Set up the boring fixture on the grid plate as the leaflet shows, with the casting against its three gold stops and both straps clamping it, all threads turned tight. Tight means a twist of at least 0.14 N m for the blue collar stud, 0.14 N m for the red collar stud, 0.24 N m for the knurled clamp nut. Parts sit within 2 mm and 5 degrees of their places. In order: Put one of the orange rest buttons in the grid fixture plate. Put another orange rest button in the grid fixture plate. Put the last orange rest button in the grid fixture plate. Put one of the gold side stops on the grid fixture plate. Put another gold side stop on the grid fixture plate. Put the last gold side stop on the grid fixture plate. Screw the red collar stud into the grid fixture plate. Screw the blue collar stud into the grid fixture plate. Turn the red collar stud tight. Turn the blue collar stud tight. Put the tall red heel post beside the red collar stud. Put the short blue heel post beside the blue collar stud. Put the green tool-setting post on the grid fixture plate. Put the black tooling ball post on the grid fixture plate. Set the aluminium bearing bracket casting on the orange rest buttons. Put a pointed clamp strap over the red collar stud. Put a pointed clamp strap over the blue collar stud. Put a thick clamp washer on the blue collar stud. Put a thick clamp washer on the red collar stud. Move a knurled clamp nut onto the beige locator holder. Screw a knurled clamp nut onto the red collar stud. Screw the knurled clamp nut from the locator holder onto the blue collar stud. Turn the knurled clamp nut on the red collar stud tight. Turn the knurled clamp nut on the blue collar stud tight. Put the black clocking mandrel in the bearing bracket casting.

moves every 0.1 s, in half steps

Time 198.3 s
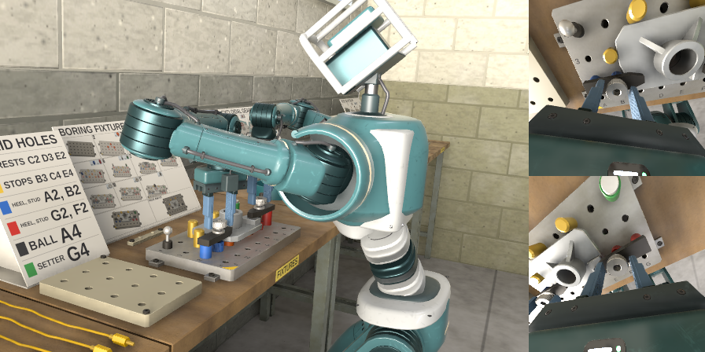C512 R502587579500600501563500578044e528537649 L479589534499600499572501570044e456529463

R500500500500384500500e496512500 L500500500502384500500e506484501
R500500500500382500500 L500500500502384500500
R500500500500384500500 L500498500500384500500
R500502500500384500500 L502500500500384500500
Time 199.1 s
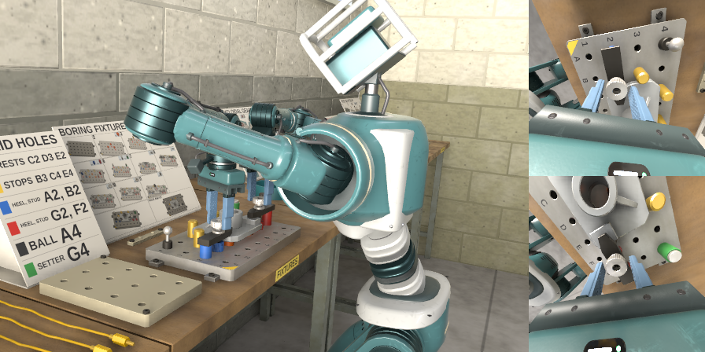C512 R502587579500600500424500565044e527542649 L479589534499600499432500574044e457523464

hold
R500500500500500500482 L500500500500500500482
hold
hold
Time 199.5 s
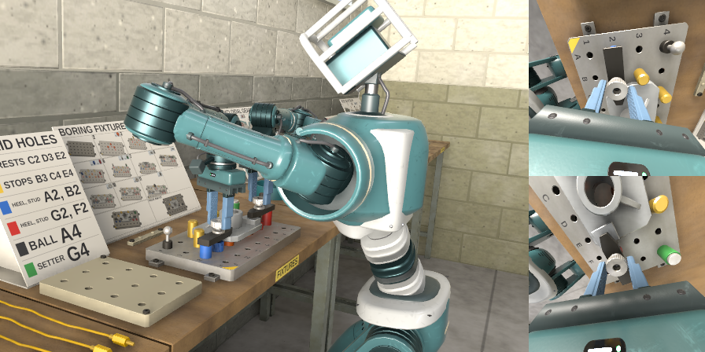C512 R502587579500600500423500563036e527542649 L479589534499600499431500572036e457523464

hold
hold
hold
R498500500502548500500 L500500500500546500500
R498500500502594500500 L500500500500594500500
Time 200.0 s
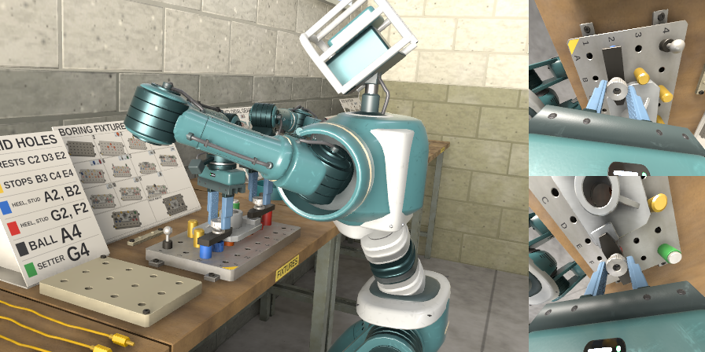C512 R502587579500600500431500572035e527542649 L480589534499600499439500580036e457524464

R498500500500614500500 L498500500500616500500
R498500500500616502500 L498500502500614500500e496512498
R500500500500618500500 L498500502500616500500
R500500500500616500500e504482500 L498500502500616500500
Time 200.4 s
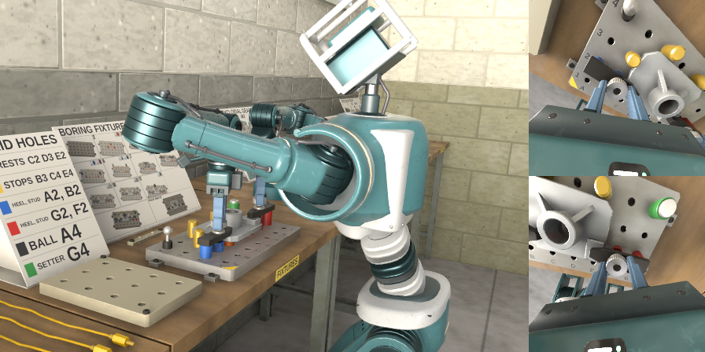C512 R502587579500600501507499600035e528540649 L480590534499600500518501598036e456527463

R498500500500616500500 L498500502500616500500
R498500500500616500500 L498500502500616500500
R498500500500618500500e504478498 L500500502500618500500e498510502
R498500500500618500500 L500500504500618500500
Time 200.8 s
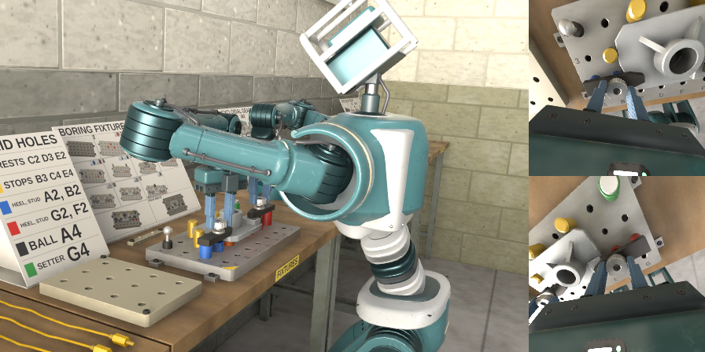C512 R502587579500600501578499562035e529536649 L479590534499600500585501553036e456530463

R498500500500616500500 L500500504500616500500
R498500500502616500500 L500500504500616500500e496510502
R498500500502616500500 L500500504500616500500
R498500500500616500500 L500500504500618500500
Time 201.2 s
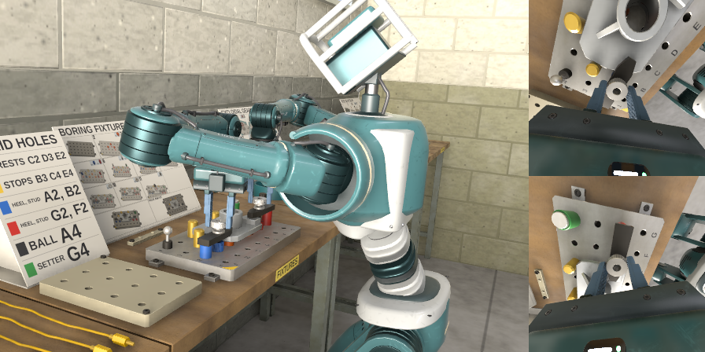C512 R502587579500600501599500484035e529532649 L479590534499600499596501472036e455533463

R498500500500616502500 L500500504500616498500e496510498
R498500500500618502500 L502500504500616498500
R498500500500618500500e505474494 L502500502500616498500
R498500500500618500500 L502500502500618498500
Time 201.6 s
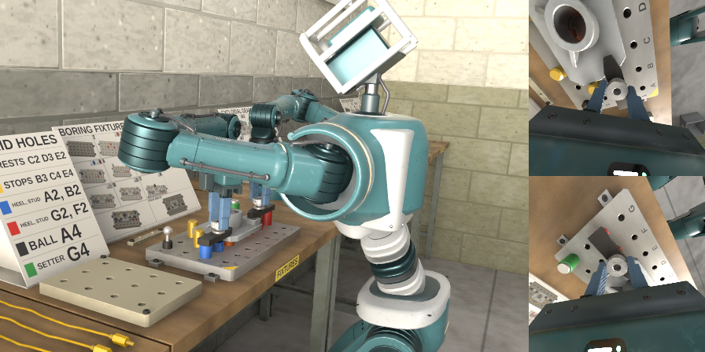C512 R502587579501600501554500416035e530528648 L479590534499600500544500410036e454535463

R498500500502616502500 L502500502500618500500
R498500500502616502500 L502500502500618500500e498508502
R498500500500616502500 L502500502500616498500
R498500500500616502500 L502500502500616498500
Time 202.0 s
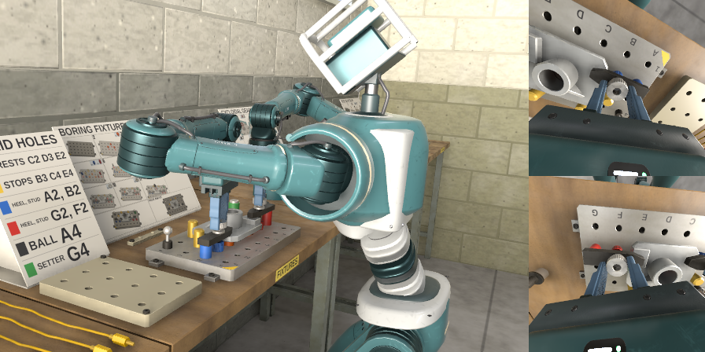C512 R502587579501600501474501403035e531524647 L479590534499600500463499407036e454538464

R498500500502616500500e505470490 L502500500500616500500e498508502
R498500500502618500500 L502500500500618500500
R498500500500616500500 L500500500500616500500
R498500502500600500510 L500500500500602500510
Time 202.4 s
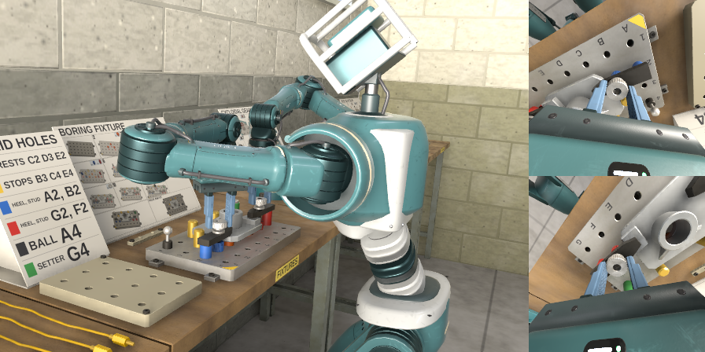C512 R502587579501600501411501455035e532518646 L479590534499600500406499465036e454540464

R498500502500524500509 L500500500500524500509e502496504
R498500500502440500500 L500500500500438500500
R500500500500394500500 L500500500500394500500
R500500500500384500500e493520505 L500500500500384500500
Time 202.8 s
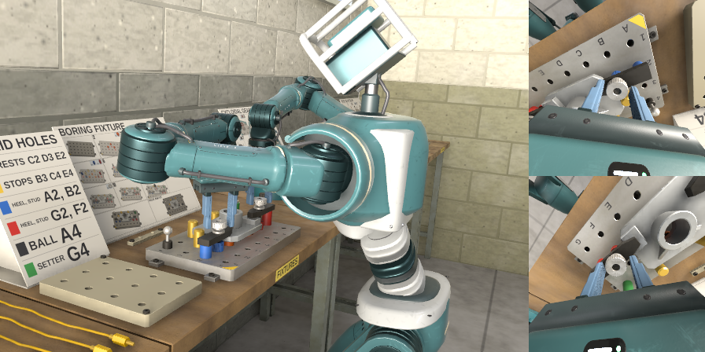C512 R502587579501600501422501437044e532520646 L479590534499600500415499447045e454539464

R500500500500384500500 L500500500500384500500
R500500500500384500500 L500500500500384500500e502486498
R500502500500382500500 L500500500500384500500
R500500500500384500500 L500498500500382500500
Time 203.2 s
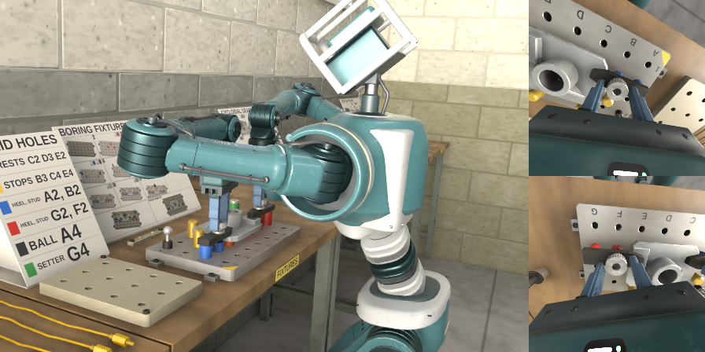C512 R502587579500600501495501400044e531525647 L479590534499600500483500402045e454537464

R502500500500384500500e496518504 L500500500500384500500e502486498
R500500500500384500500 L500500500500384500500
R500500500500384500500 L500500502500384500500
R500500500500382500500 L500500500500382500500e502488498
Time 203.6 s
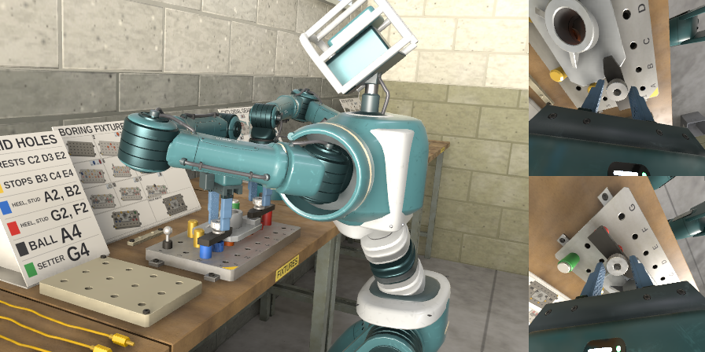C512 R502587579500600501570501429044e530529648 L479590534499600500561500421045e454535464

R500500500500382500500 L500500500500382500500
R500500500500384500500 L500500500500382500500
R500500500500384500500e498514502 L500500500500384500500e504486500
R500500500500384498500 L500500500500386500500
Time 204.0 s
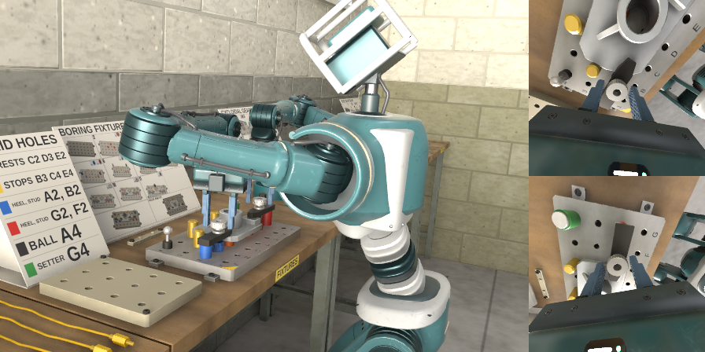C512 R502587579500600501600500504044e529533649 L479590534499600500600501493045e455532463

R500500500500382500500 L502500500500384500500
R500500500500384500500 L500500500500384500500
R500500500500384500500e498514500 L500500500500382500500e504484498
R500500498500384500500 L500500500500384500500
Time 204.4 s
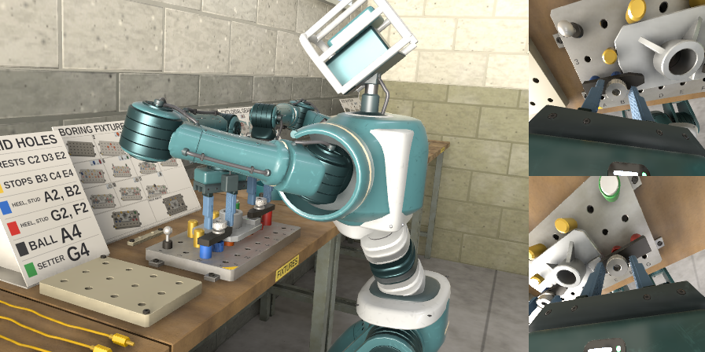C512 R502587579500600501564500577044e528537649 L479590534499600499572501569045e456530463

R500500500500382500500 L500500500500384500500
R500500500500384500500 L500500500500384500500
R500502500500384498500e496512500 L500500500500384500500e504484498
R500500500500384500500 L500500500500382500500
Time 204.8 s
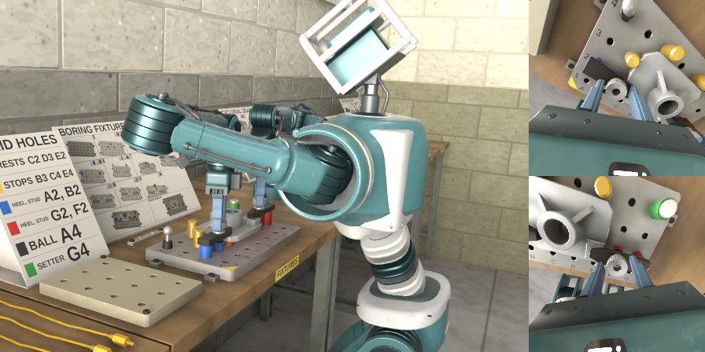C512 R502587579500600500485500599044e528540649 L479590534499600499497501600045e456527463

R500500500500384500500 L500498500500384502500
R500500500500392500500 L500500500500392500500e506484501
R500500500500430500500 L500500500502430500500
R500500500500472500500
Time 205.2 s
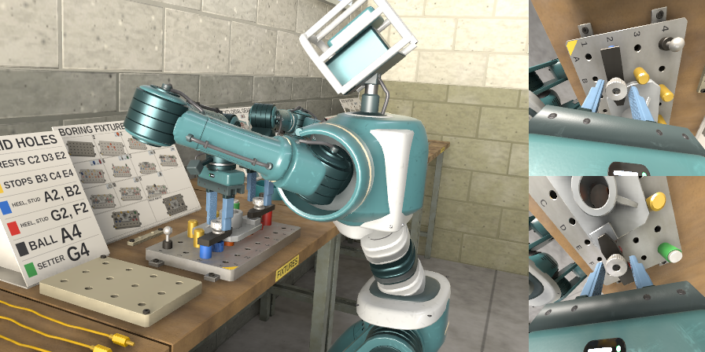C512 R502587579501600500424500565044e527543649 L479590534499600500432500574045e457524463

L500500500500496500500
R500500500500500500482 L500500500500500500482
hold
hold
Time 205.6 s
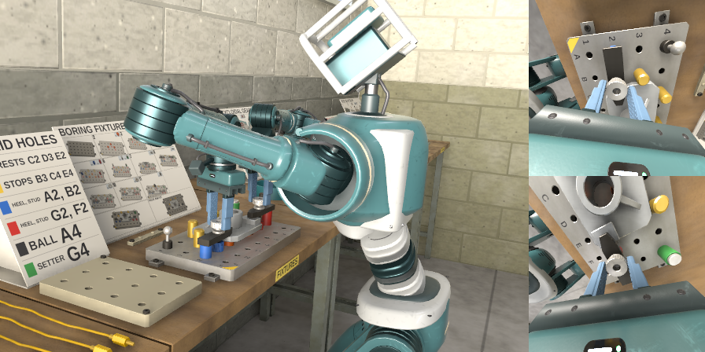C512 R502587579501600500423500564036e527543649 L479590534499600500431500572036e457524463

hold
hold
hold
R500500500502548500500 L500500500500546500500
R500500500502594500500 L500500500500594500500
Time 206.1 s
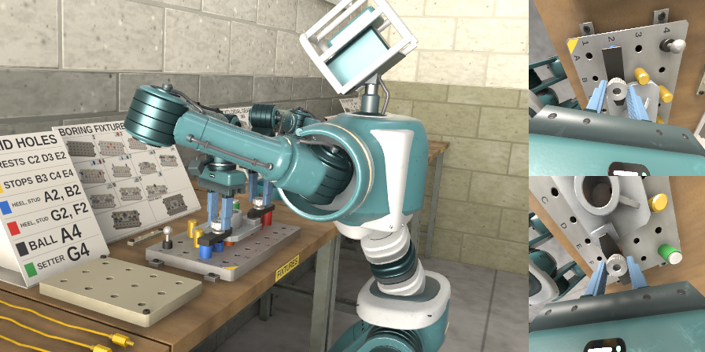C512 R502587579500600500430500572035e527543649 L479590534499600500439500579035e457525463

R500500500500616500500e504480500 L500500500500616500500
R500500500500614500500 L500500502500616500500
R500500500500616500500 L498500502500616500500e496510500
R500500500500618500500 L498500502500616500500
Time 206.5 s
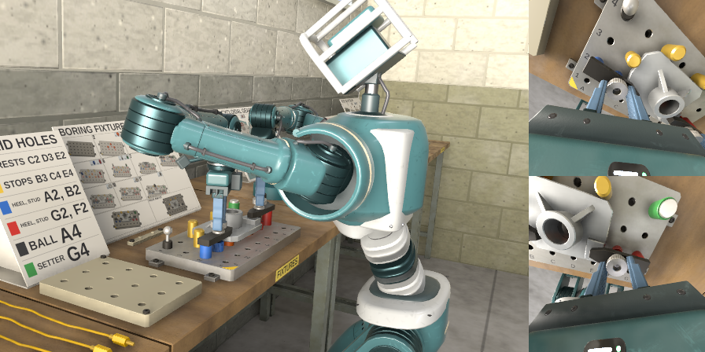C512 R502587579500600500506500600035e528540649 L480590534500600500518500598035e456528463

R500500500500616500500 L498500502500616502500
R500500500502616500500 L500500502500618500500
R500500500502616500500e502478498 L500500502500616500500e498508502
R498500500500616500500 L500500502500616500500
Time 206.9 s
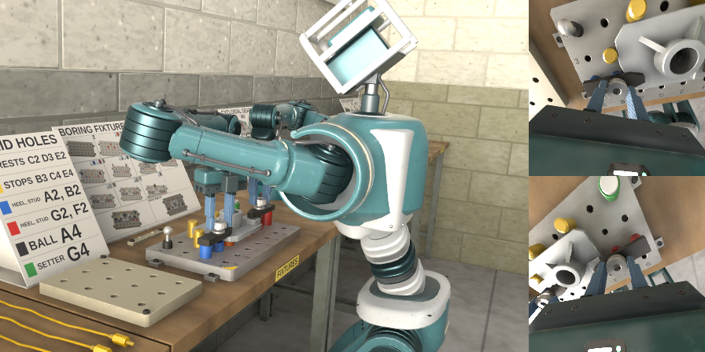C512 R502587579500600501578499562035e528536649 L479590534499600500585501553035e455531463

R498500500500616500500 L500500504500616500500
R498500500500616500500 L500500504500616500500
R498500500500618500500e502478496 L500500504502618500500e498508502
R498500498500618500500 L500500504502618500500
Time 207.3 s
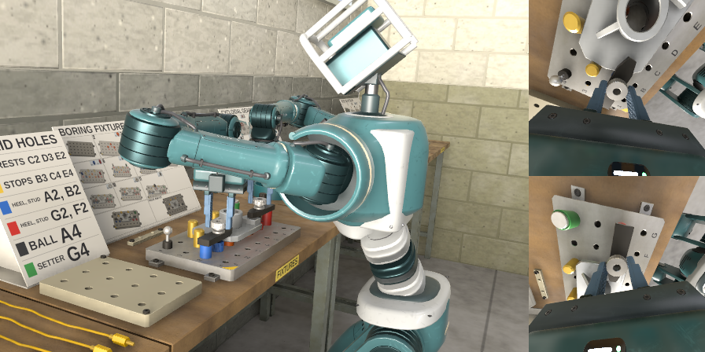C512 R502587579500600501599500484035e529533649 L479590534499600499596501472035e455533463

R498500498500618500500 L500500504502616500500
R498500500500616502500 L502500502500616500500
R498500500500616502500 L502500502500618500500e498508502
R498500500500618502500e505474492 L502500502500618498500
